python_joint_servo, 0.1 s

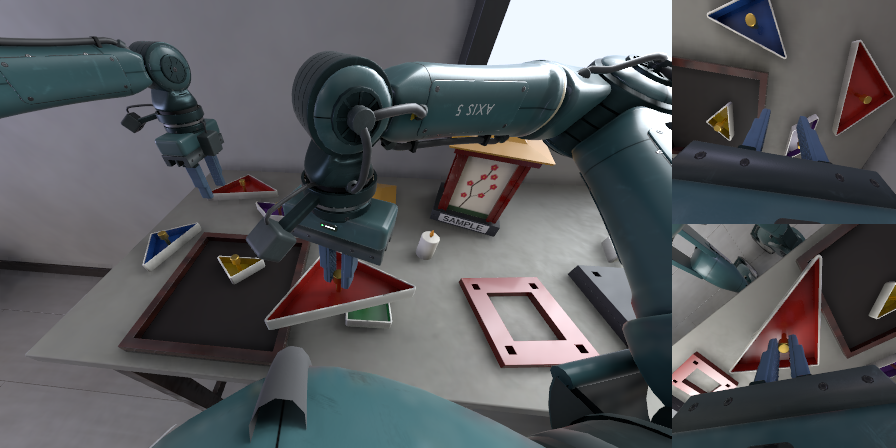R joints 107 26 -82 124 -68 94 135, 288 -49 931, -2 0 -100, 57 82 -1, 14. L joints 115 26 -112 70 115 -87 110, 559 173 927, 1 -1 -100, 95 -32 1, 38. Torso joints 251. Base. Head -10 42. Camera 112 -15 1185, 73 -13 -67, -17 -99 0
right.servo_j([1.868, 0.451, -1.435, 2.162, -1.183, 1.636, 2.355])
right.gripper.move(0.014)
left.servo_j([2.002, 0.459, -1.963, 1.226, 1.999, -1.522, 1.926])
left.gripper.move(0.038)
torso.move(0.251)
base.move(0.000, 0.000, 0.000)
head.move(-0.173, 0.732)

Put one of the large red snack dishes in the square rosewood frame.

right.servo_j([1.885, 0.212, -1.480, 1.969, -1.219, 1.593, 2.510])
right.gripper.move(0.000)
